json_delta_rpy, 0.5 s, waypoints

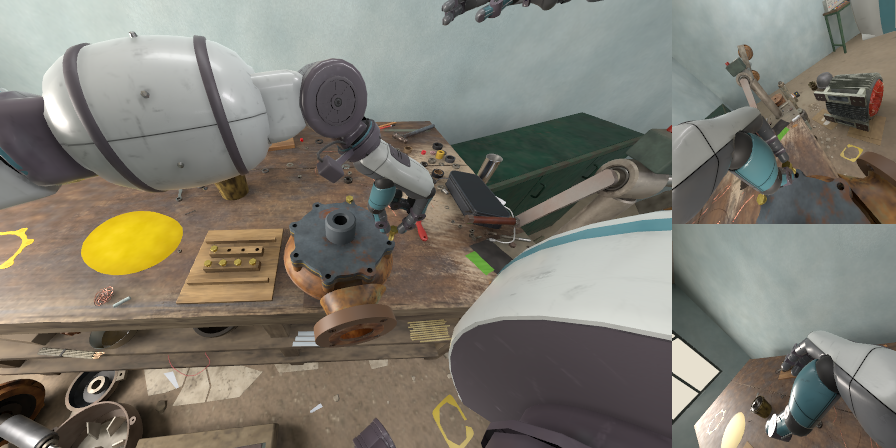R 547 -679 507, 31 87 -38, 94 -34 -2, 84, tips 21 6 153, 30 110 155, 6 110 155. L 358 -315 236, -2 -2 -100, 59 80 -3, 2, tips 22 -43 153, 24 -74 155, 9 -56 78. Base. Head -38 48. Camera 202 -49 558, 52 -42 -74, -62 -78 0

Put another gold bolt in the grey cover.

{"right": {"position": {"x": 0.0, "y": 0.1, "z": 0.0}, "thumb": {"thumb_x": -0.4, "thumb_y": 0.0, "thumb_z": 0.0}, "index": {"index_x": 0.1, "index_y": 0.2, "index_z": 0.0}, "middle": {"middle_x": -0.2, "middle_y": 0.7, "middle_z": 0.0}}, "left": {"position": {"x": 1.1, "y": -0.9, "z": -15.7}, "rotation": {"roll": -0.7, "pitch": -1.5, "yaw": 0.0}, "grip": 0.00, "thumb": {"thumb_x": 2.0, "thumb_y": -14.0, "thumb_z": -4.1}, "index": {"index_x": 1.9, "index_y": 13.3, "index_z": -4.1}, "middle": {"middle_x": 0.0, "middle_y": 0.0, "middle_z": -0.1}}, "base": {"forward": -0.3, "left": -0.1, "turn_left": 0.0}}
